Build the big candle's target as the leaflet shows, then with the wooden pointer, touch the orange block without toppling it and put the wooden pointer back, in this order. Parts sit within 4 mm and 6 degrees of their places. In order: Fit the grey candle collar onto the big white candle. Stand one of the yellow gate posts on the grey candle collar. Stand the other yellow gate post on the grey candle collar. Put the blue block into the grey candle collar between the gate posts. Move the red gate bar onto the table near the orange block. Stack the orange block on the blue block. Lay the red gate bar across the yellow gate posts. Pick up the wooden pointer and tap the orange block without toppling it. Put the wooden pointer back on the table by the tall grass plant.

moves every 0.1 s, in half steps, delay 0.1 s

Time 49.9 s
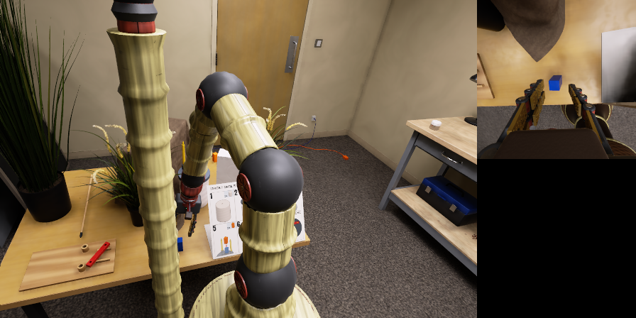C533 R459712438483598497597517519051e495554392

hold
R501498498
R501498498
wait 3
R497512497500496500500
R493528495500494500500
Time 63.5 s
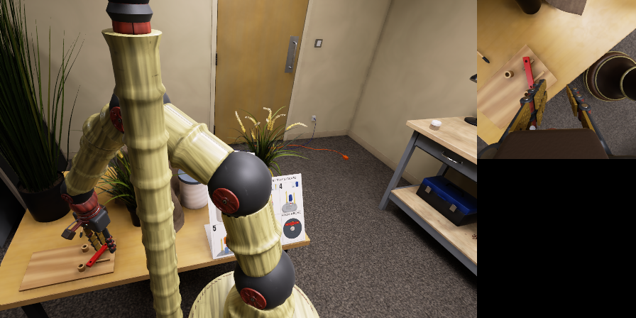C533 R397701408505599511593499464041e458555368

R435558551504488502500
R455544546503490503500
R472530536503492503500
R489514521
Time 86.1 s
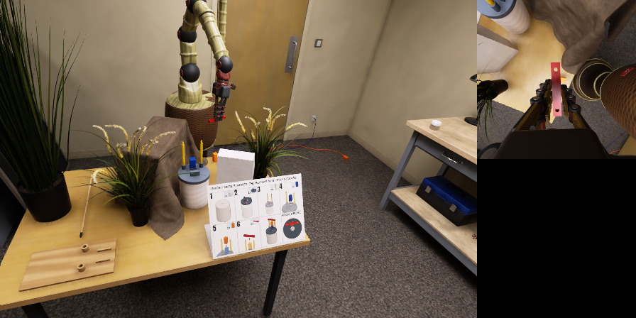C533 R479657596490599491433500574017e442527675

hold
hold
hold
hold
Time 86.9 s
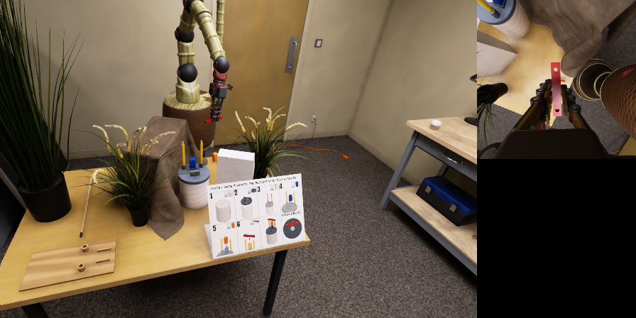C533 R476658594490599491433500574017e440527673

R486590470495512491500
R486604470494514487500
R487606472490516483500
R489606474490520485500
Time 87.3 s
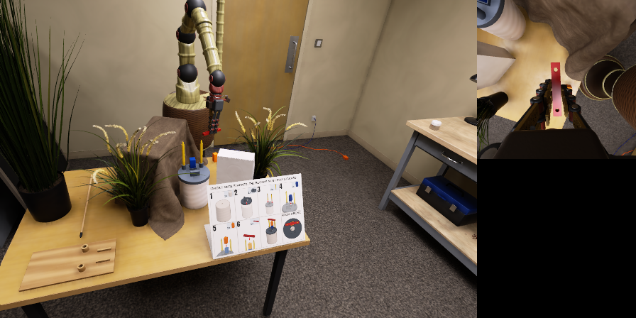C533 R474673589493599490438503579017e444534661

R491608475492522487500
R494608471495522493500
R496606465498524500500
R497604459503526506500
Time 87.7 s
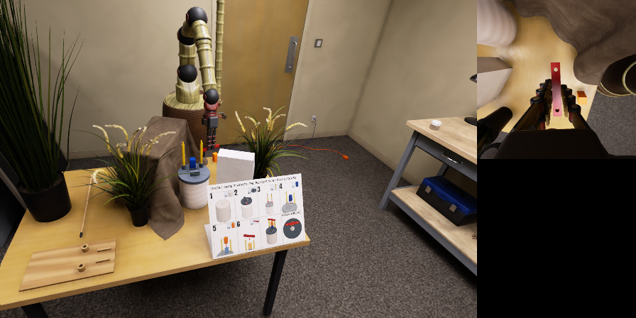C533 R472699582500599486452512587017e448545647

R495602457508526513500
R495592459510520515500
R496582469508516513500
R498560484505508509500
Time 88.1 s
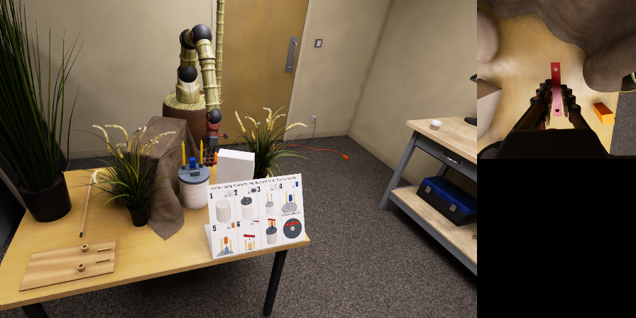C533 R472720573491599493467503594017e456563629

R498540498
R500524502
R499516504
R498508502
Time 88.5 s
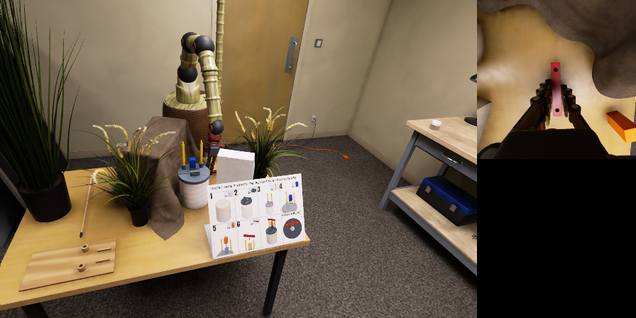C533 R472731570486599496471500596017e459572623

hold
R498502502
hold
R498502502500502500519
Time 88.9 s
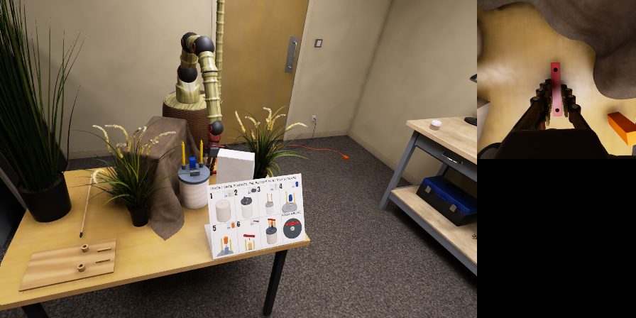C533 R472731571487599496470500596017e459573622

hold
hold
R498502502500500502500
hold
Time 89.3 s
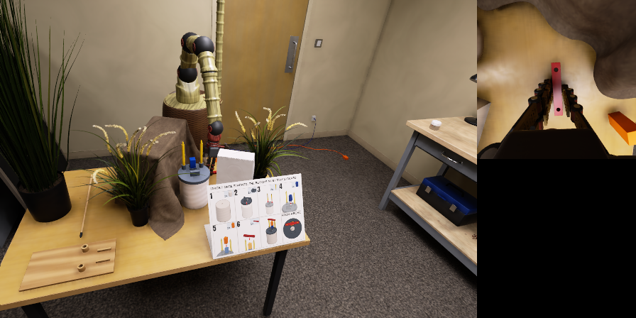C533 R472732570488599496471500596026e459573622

hold
hold
hold
R498480504
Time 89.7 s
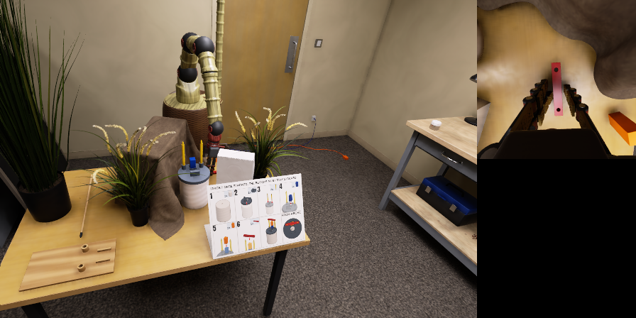C533 R472732570487599496471500596035e459573622

R499460506500500500500
R508438517495496491503
R516432536492492483508
R525432560493490479500
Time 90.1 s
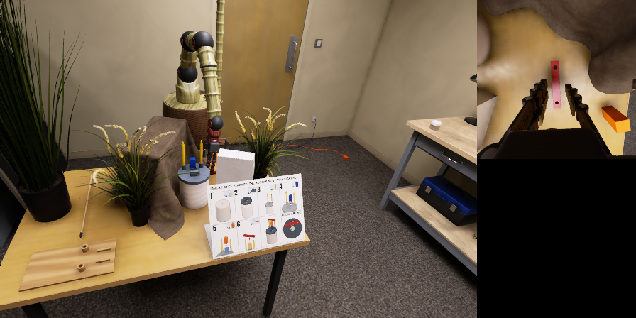C533 R473724572491599494469503595036e457567626

R528440578495488479511
R525448592502488486500
R516456597508488497500
R508474598514488504500
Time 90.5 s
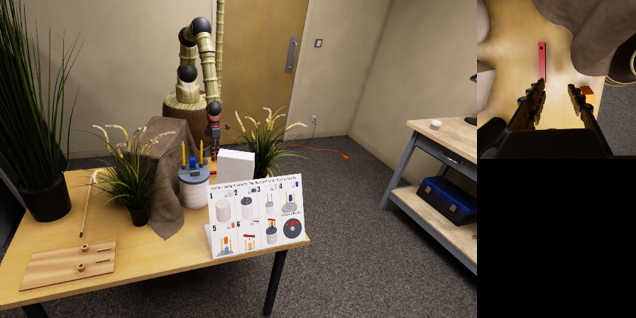C533 R478712589503600491463510592048e453553640

R502492593515488506500
R501506573513490506500
R500512548508494501500
R499510526504496499500
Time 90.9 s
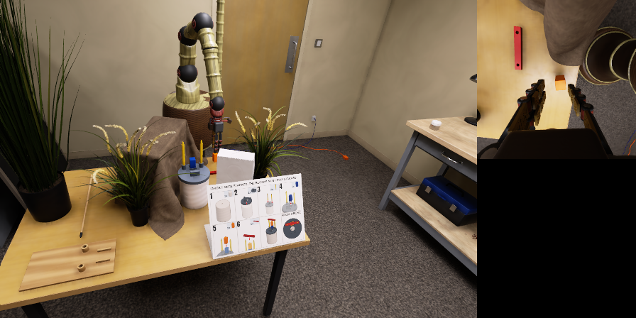C533 R480711605499600498455501589048e455549647

hold
R498496502502500500500
R498496502
hold
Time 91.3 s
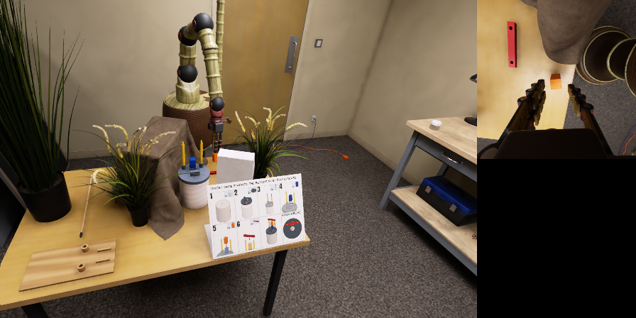C533 R479712607500600500454500589048e455549647

R498500502
R498512500500496500500
R498528498500492500500
R498540498
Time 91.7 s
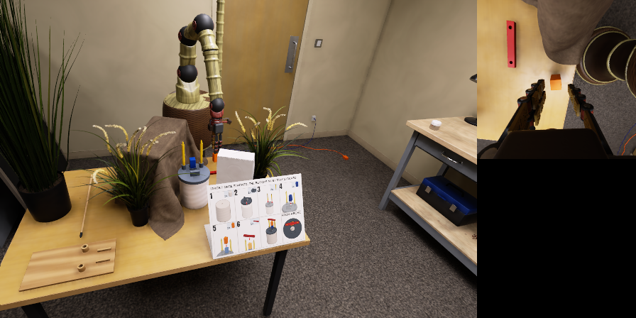C533 R479714607500600500453500588048e456550646

R498542500498496500500
R498534502
R498522504
R498510502
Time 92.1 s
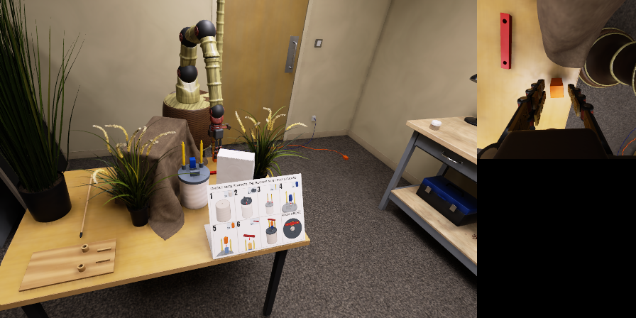C533 R479723606500600500451500587048e459556641

hold
hold
R500496502500500500467
hold
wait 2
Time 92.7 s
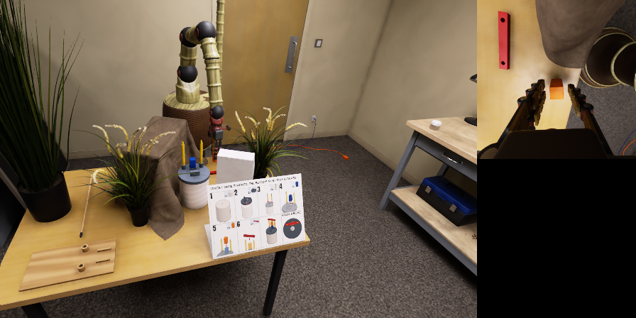C533 R479724606500600500451500587048e459557640

hold
hold
hold
hold
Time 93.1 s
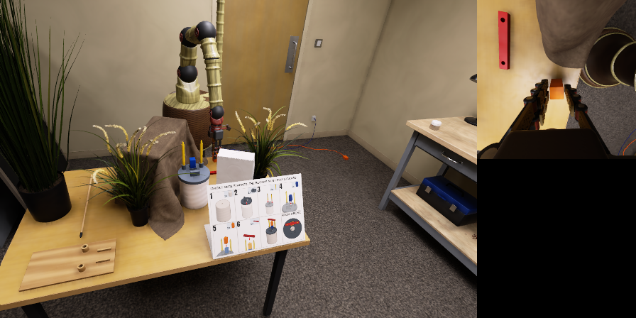C533 R479724606500600500451500587029e459557640

hold
hold
hold
hold
R499476496
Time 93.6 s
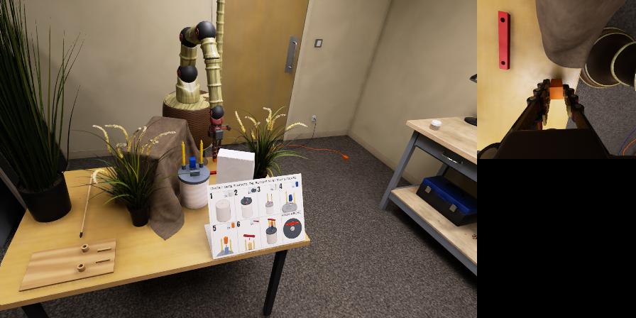C533 R479724606500600500451500587025e459557640

R498454486
R495430463500502498500
R489418446500504500500
R487410430500504500500
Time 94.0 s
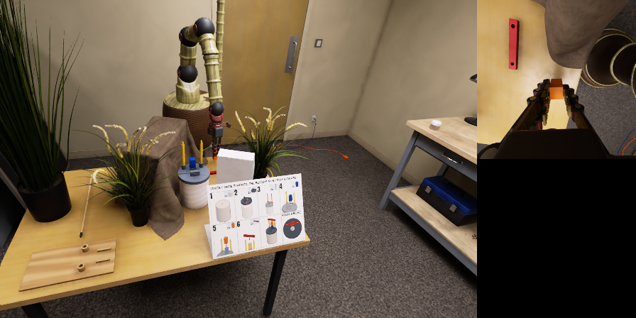C533 R479716603500600500451500587025e456553643

R483410427500504502500
R477412427502504502500
R475414426500506502500
R471414426500506500500
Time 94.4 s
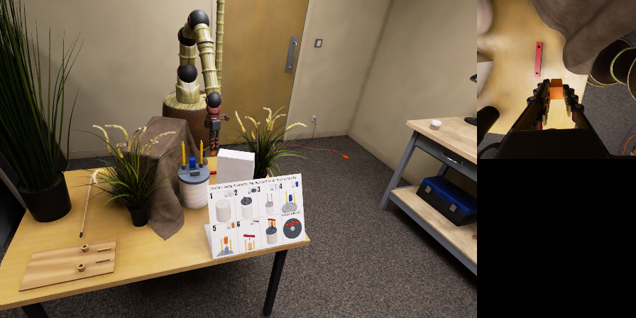C533 R476701590500600500453500588025e449545645

R469414427500506500500
R465416425500506500500
R463418425500506502500
R461422424500506502500
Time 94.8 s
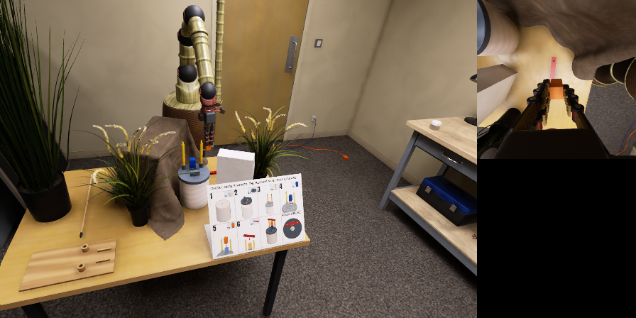C533 R469681572501600500458500591025e443541645

R461424423498506502500
R462428419498508500500
R463432415500508500500
R466442407500508500500
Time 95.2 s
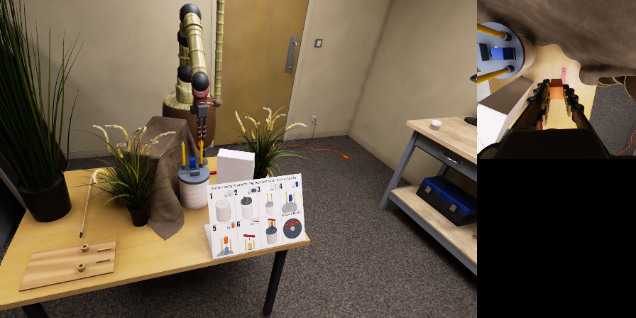C533 R461666556500600500462500592025e439540641

R472456400498506502500
R485472395498506502500
R498488393498506502500
R509506396498506500500
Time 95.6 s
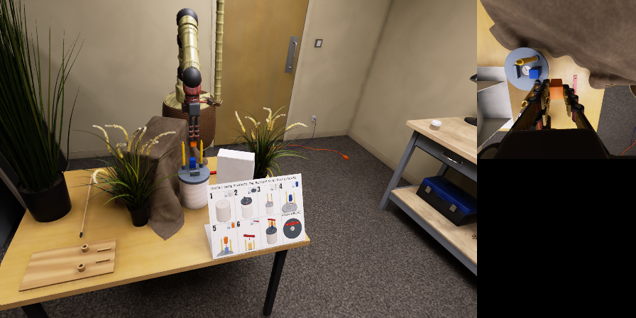C533 R455657535500600501466499594025e438545630

R520518406498504500500
R521520428498504500500
R518514454
R510506481
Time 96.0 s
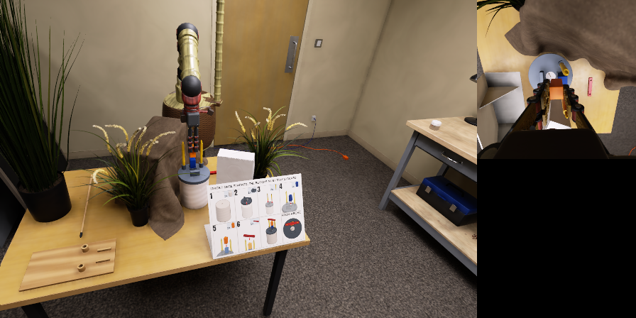C533 R458660515500600502470498595025e440559614

hold
hold
hold
hold
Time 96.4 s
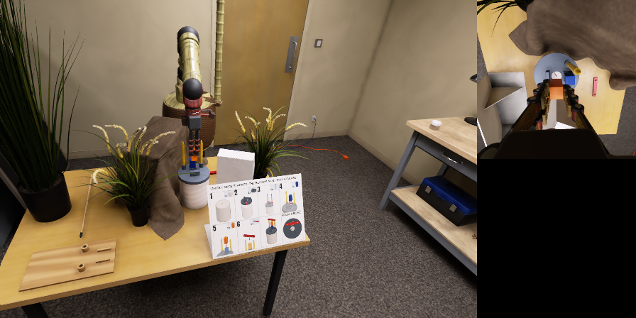C533 R459661512500600500470500595025e441561612

hold
hold
R498496502
hold
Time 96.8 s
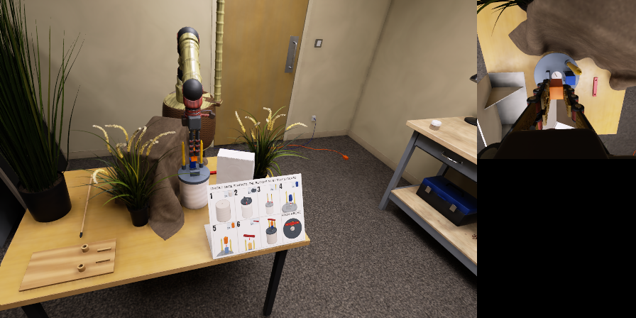C533 R460661512500600500470500595025e441562612

hold
hold
R494498517
R490500533
R486500543
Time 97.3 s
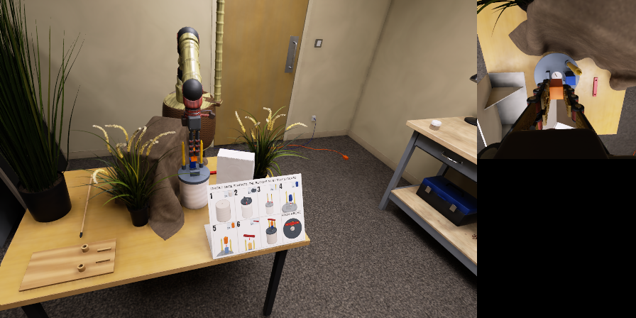C533 R459662512500600501470499595025e441561612

R486500543
R490508531
R494514517
R497516508
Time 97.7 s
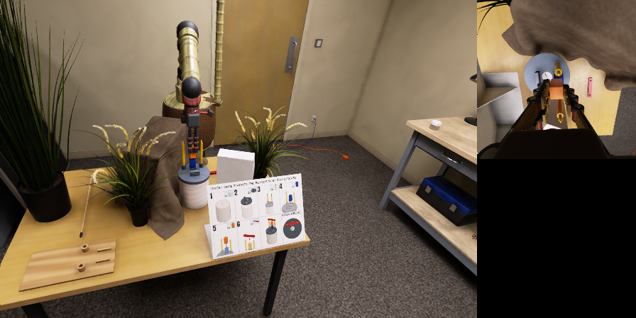C533 R457663520500600500470500595025e440556618

R498514504
hold
hold
hold
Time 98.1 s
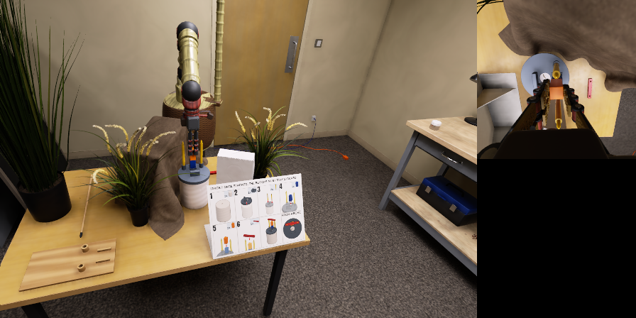C533 R457666521500600500470500595025e440557617

hold
hold
hold
R498500504
R498504504
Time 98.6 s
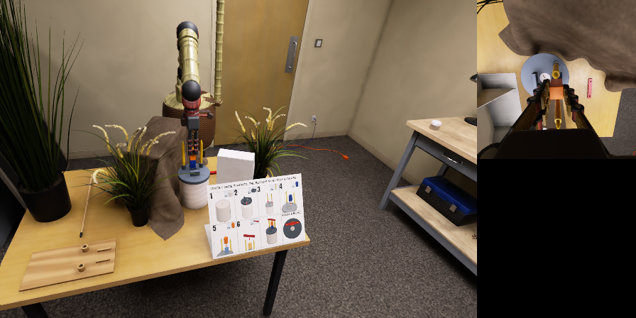C533 R457666521500600500470500595025e440556617

hold
hold
hold
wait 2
R498498504
